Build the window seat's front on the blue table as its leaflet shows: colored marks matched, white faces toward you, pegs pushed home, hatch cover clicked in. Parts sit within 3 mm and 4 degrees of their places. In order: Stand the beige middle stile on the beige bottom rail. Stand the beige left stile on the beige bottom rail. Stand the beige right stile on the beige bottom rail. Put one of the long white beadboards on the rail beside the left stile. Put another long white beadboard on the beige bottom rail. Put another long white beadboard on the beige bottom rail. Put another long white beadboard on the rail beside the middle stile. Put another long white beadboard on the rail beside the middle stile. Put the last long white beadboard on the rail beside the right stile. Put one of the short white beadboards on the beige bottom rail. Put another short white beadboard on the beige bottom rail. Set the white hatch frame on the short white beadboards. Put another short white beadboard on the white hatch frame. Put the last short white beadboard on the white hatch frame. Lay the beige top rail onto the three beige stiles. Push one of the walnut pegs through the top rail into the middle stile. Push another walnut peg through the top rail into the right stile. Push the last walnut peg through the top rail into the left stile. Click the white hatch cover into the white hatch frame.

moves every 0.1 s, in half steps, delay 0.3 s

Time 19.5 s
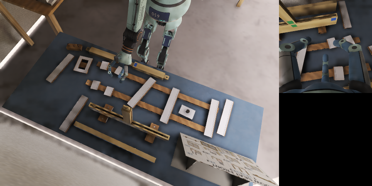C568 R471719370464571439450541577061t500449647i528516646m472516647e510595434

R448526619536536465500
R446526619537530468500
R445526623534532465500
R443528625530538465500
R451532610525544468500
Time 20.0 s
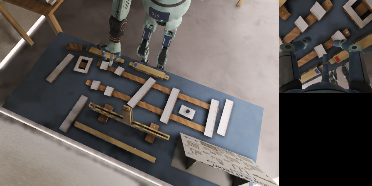C568 R459726401476594474496526597061t500449647i528516646m472516647e500589444

R461534587521544474500
R479538548512528485500
R492538517
R498524504
R500508500
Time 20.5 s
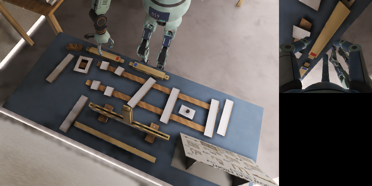C568 R447735429499600500534500594061t500449647i528516646m472516647e485596453

hold
hold
R500516498
R502532498500500498500
R502540498
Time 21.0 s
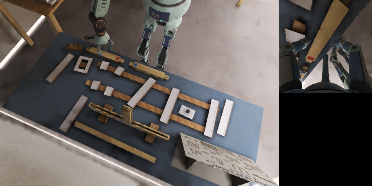C568 R447739430500600501536499593061t500449647i528516646m472516647e482600453

R502542498
R502536498
R502526500
R500512500
hold
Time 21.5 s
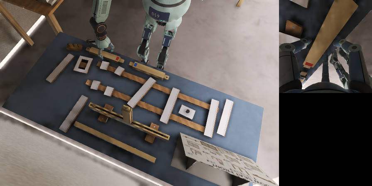C568 R447748430501600501536498593061t500449647i528516646m472516647e480607450

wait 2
Rt500518500
Rt500509504
Rt500510503
Rt500509503
Rt500510502m500500499
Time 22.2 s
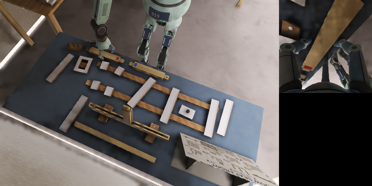C568 R447751430501600501536499593059t500452647i528516646m472516647e479610450

Rt500512502
Rt500514500i500498500m501497499
R500502502t500515499i500495500m501495499
Ri499493500m501492499
Ri499490499m501490499
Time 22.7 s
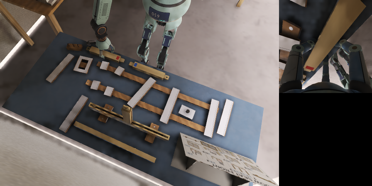C568 R447751430501600501536499593053t500464652i528518647m472518647e479610450

Ri499488498m502487498
hold
R502500500
R502480500
R505458494500496500500
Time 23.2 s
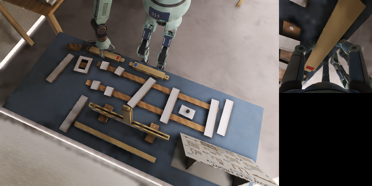C568 R447750430500600501536499593052t500465654i528517647m472518647e479609450

R523446466493484505500
R545446434489470511500
R563450412486462515500
R572458401484460518500
R572462399482464520500
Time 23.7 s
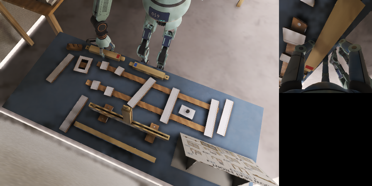C568 R450743427499600499531502595051t500464654i528516647m472516647e483603450

R573462397480470520500
R573460393478474520500
R573462395478476518500
R575462397476476518500
R575462395474476517500
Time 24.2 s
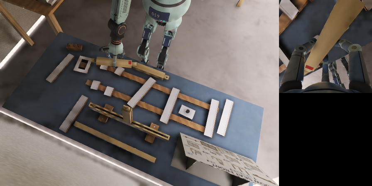C568 R468731400485597480496519598051t500464654i528516647m472516647e501592442

R575460395474476517500
R570462399474474519500
R570462399474470523500
R570464401475468528500
R570464401477468532500
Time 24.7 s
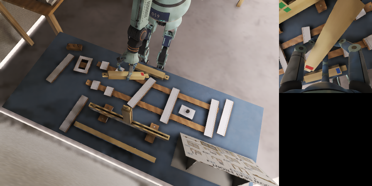C568 R488721372476586455469537588051t500464654i528516647m472516647e517589435

R568466402478468536500
R568466402478470540500
R568466402478472542500
R568466400478476542500
R570468399476480544500
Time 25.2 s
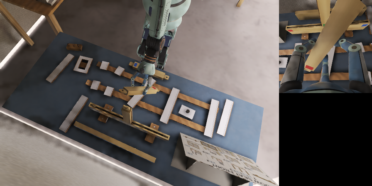C568 R507710343473566430434540564051t500464654i528516647m472516647e531593429

R568468402474486544500
R568468400472490543500
R566470406470496541500
R559474411468500539500
R542492426473502529500
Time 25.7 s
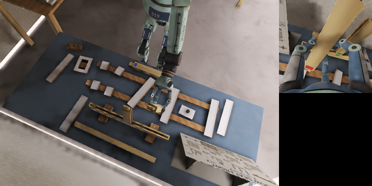C568 R527700315468536412411519541051t500464654i528516647m472516647e544606420

R524510438480502520500
R504522458487502509500
R494526475
R493518489
hold
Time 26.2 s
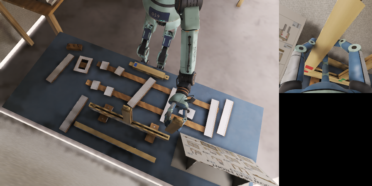C568 R541695292462503408408501538051t500463654i528516647m472516647e555634413

hold
R498500500
hold
hold
hold
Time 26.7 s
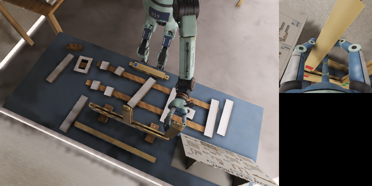C568 R540699289462501408408501538051t500463654i528516647m472516647e555642413

R498500498
hold
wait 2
R496510502500492502500
R492520501502484504500
R492522501
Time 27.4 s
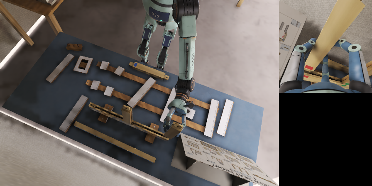C568 R540699288462501408408501538051t500463654i528516647m472516647e555643413

R496520500500496500500
R500524500
R500530502
R500530500
R500528500
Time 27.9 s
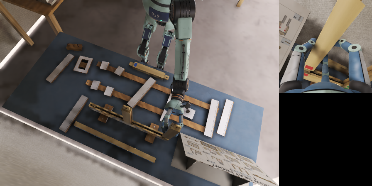C568 R538704288469501405405499531051t500463654i528516647m472516647e552645413

R500516500
hold
hold
hold
hold
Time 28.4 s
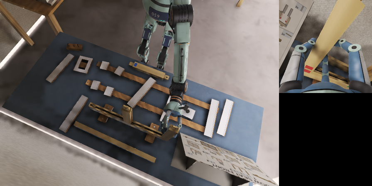C568 R539710288469501405405499531051t500463654i528515647m472515647e552653413

hold
R502498502
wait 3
Rt500486498i500501500m501501500
Rt500492497i500502500m501502500
Rt500492496
Rt500492496
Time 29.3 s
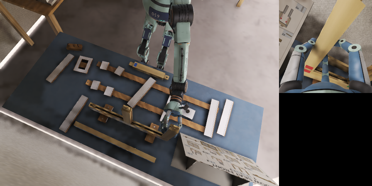C568 R539710289469501405405499531051t500463654i528515646m472515647e552652413

Rt500485497i500499500m500499500
hold
Rt500492500m499499500
hold
hold
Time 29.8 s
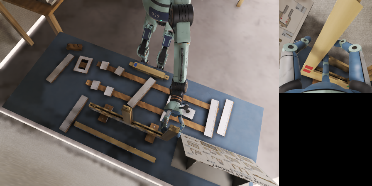C568 R539710289469501405405499531064t500445649i528517646m473517647e552652413

R501500514
R505500533
R513500554504500502500t500502500
R515502568510498505500t500507499
R507504567525492515500t500509498
R494508560542486524500t500509498
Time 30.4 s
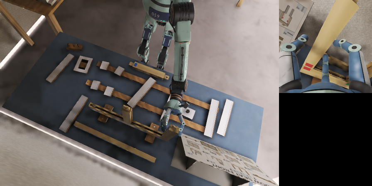C568 R539710292469501405405499531067t500440649i528516646m472516647e552648413

R486512563551482531500
R485516569551478533500t500503499
R483516571551474533500t500502499
R483516573551470535500
R480516576551466535500t500501500
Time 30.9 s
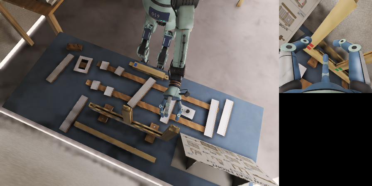C568 R540712310476522405405475518060t500451647i528516646m472516647e549624414

R482518577549464533500
R482518577545462533500
R482520579545460533500
R479522584547460531500
R478522594550460525500
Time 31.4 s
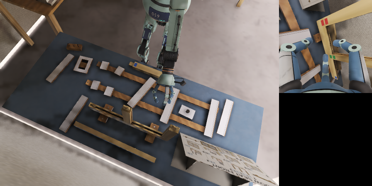C568 R535718331489557419420447473058t500453647i528516646m472516647e541604421

R477526606555472512500
R472530618558488502500
R471532624560496498500
R471534626563498494500
R477536612559488496500
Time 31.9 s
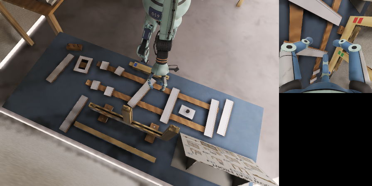C568 R530725357496585448450454427058t500453647i528516646m472516647e535593428

R481540589548476499500
R489542553530482501500
R496538518512494499500
R498524502
hold
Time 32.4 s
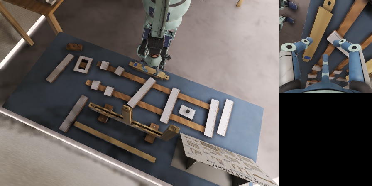C568 R523734389500600496459496409058t500453647i528516646m472516647e529593429

hold
hold
Rt500493500i499499500m502499500
hold
hold
Ri499500500
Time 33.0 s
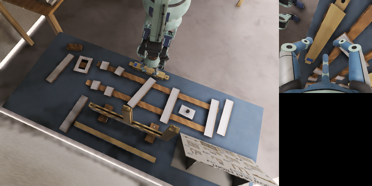C568 R523740391501600501461501408058t500453647i528516646m472516647e528598426

Rt500499500
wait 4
R502516500500500502500
R504532502
R504540502
R502542500
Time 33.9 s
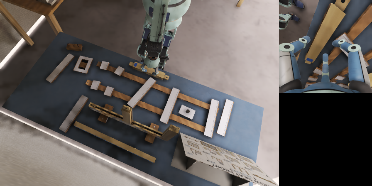C568 R523740391501600501461501408061t500446647i526515646m474515647e528598426

R500534500
R500524502
R500512500
hold
hold
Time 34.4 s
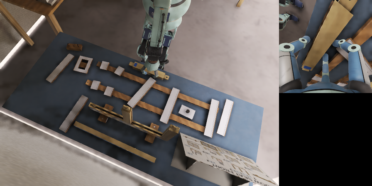C568 R523749392500600501461501408061t500446647i526515646m474515647e528605422

hold
Rt500520500
Rt500511504
Rt500509504
Rt500508503
Rt500509503i500498500m500499500
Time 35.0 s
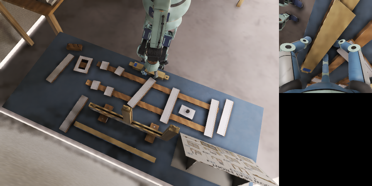C568 R523751392500600501461501408055t500455647i526515646m474515647e528607422

Rt500509503i501497501m500498500
Rt500512502i501495501m500496500
Rt500513500i500493500m500495499
Ri500492499m500493499
R498506500498498502500
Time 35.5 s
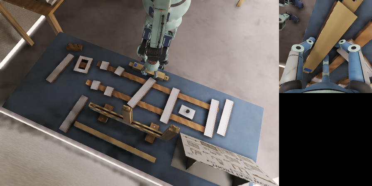C568 R523750392500600501461501408053t500459654i527517647m474517647e528607422

hold
hold
R498482500
R494460497496502502500
R472442483486514503500
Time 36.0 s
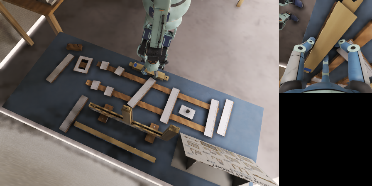C568 R523750392500600502462501408053t500459655i526516648m473516647e528606422

R447434471473524505500
R424432456463526506500
R409438447457522510500
R403440444455518512500
R403440444453518511500
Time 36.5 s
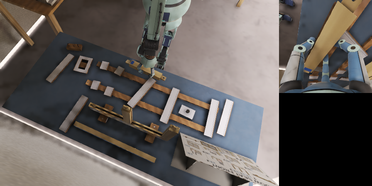C568 R515737386496599487451487414053t500459655i526516648m473516647e526597427

R399438442451524509500
R401440444449532505500
R413446449450538495500
R418452452449542487500
R424456454450540481500
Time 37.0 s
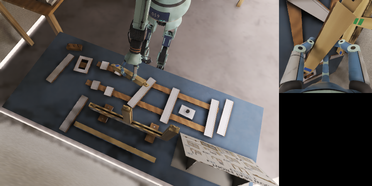C568 R488720369482584448437450441053t500459655i526516647m473516647e516589435

R428458457450536479500
R428456455446534476500
R428456455444530474500
R428458455444524472500
R426460456443522472500
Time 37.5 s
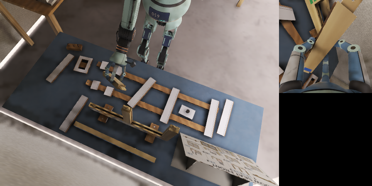C568 R467707355469557424416446494053t500459655i526516647m473516647e508593437

R428460457440516474500
R430462455440510474500
R434476453446506476500
R444496454455502483500
R466514462473500491500
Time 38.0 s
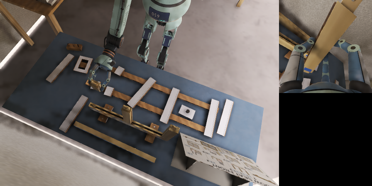C568 R446694342462521410408479534053t500459655i526516647m473516647e498604435

R484524474
R495518487
hold
hold
hold
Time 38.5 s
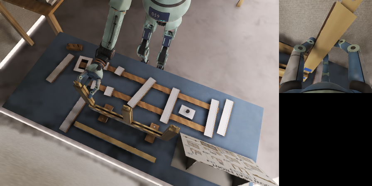C568 R436694332462501408408499538053t500459655i526516647m473516647e492624432

hold
R500512498500494500500
R500522498500490500500
R500524500500492500500
R500518502
R502522502
R502528500
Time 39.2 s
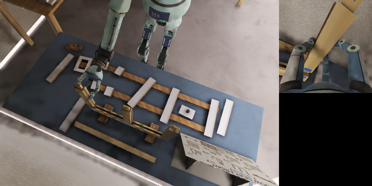C568 R436697331465501406406499535053t500459655i526516647m473516647e491628432

R500532500
R500526500
R500514500
hold
hold
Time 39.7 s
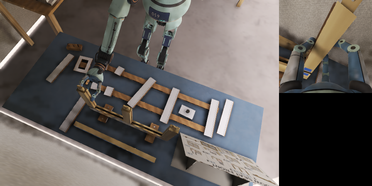C568 R436704332467501406406499533053t500459655i526516647m473516647e490634432

hold
Rt500485497i503500498m498500499
Rt500492497i504500498m497500499
Rt500492497i506501498m496500499
Rt500491496i502501500m498501500
R500502500t500485496i499500500m500500501
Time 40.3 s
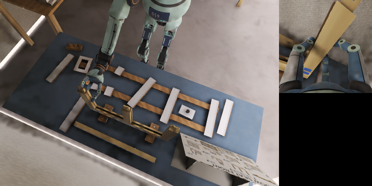C568 R436706332467501406406499533056t500454653i527515646m473515646e490636431

Rt500487497i497500501m502500500
Rt500492499m502500500
hold
hold
R503500514
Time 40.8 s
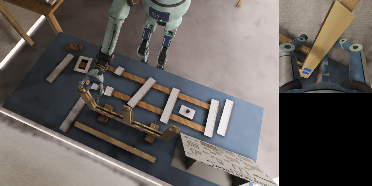C568 R436706332467501406406499533070t500437648i529516646m471516646e490636431

R505500533
R513498552t500503500
R523500567t500505500
R532500582t500509499
R537500592t500509499
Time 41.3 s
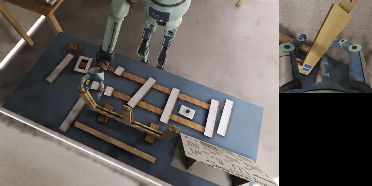C568 R437706337467501406406499533070t500435648i528516646m472517646e489634432

R537500590t500508498
R534500580t500505499
R526500559
R516500538
R508500519t500501500
